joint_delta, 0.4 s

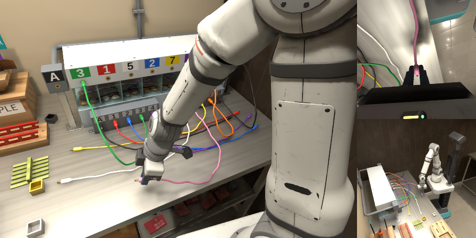R joints -31 15 141 39 19 -88, 349 225 69, 4 26 -96, -99 14 0, 13. Torso joints 508. Base. Camera -1 259 615, 71 -25 -65, -28 -96 7

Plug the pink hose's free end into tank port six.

R709448554494525412487 B500500500
